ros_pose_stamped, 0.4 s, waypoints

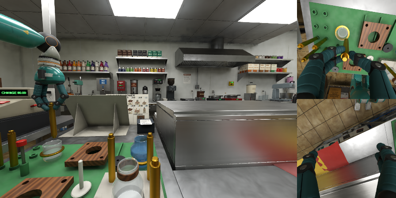R 377 -321 359, -1 0 -100, 0 100 0, 126, tips 0 -75 146, 12 74 147, -12 74 147. L 432 505 227, 0 0 -100, 45 -89 0, 6, tips 0 12 143, 12 -11 145, -12 -11 145. Base. Head 19 4. Camera 195 30 282, 94 33 -7, 33 -95 0
right_pose: {position: {x: 0.3775, y: -0.3209, z: 0.3594}, orientation: {x: 0.000, y: -1.000, z: -0.001, w: 0.003}}
right_gripper: {position: 0.1261}
right_thumb: {thumb_x: 0.0000, thumb_y: -0.0749, thumb_z: 0.1456}
right_index: {index_x: 0.0115, index_y: 0.0736, index_z: 0.1467}
right_middle: {middle_x: -0.0115, middle_y: 0.0737, middle_z: 0.1467}
left_pose: {position: {x: 0.4324, y: 0.5052, z: 0.2273}, orientation: {x: 0.973, y: 0.232, z: 0.002, w: 0.001}}
left_gripper: {position: 0.0055}
left_thumb: {thumb_x: 0.0000, thumb_y: 0.0118, thumb_z: 0.1434}
left_index: {index_x: 0.0115, index_y: -0.0108, index_z: 0.1453}
left_middle: {middle_x: -0.0115, middle_y: -0.0108, middle_z: 0.1452}
base: {forward: 0.0000, left: 0.0000, turn_left: 0.000}
head: {pan: 0.333, tilt: 0.065}

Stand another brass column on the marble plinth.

right_pose: {position: {x: 0.3773, y: -0.3210, z: 0.3597}, orientation: {x: 0.000, y: -1.000, z: -0.002, w: 0.002}}
left_pose: {position: {x: 0.4091, y: 0.3418, z: 0.2421}, orientation: {x: 0.962, y: 0.272, z: -0.001, w: 0.002}}
left_gripper: {position: 0.0000}
left_thumb: {thumb_x: 0.0000, thumb_y: -0.0097, thumb_z: 0.1315}
left_index: {index_x: 0.0115, index_y: 0.0069, index_z: 0.1370}
left_middle: {middle_x: -0.0115, middle_y: 0.0068, middle_z: 0.1371}
base: {forward: 0.0000, left: 0.0001, turn_left: 0.000}
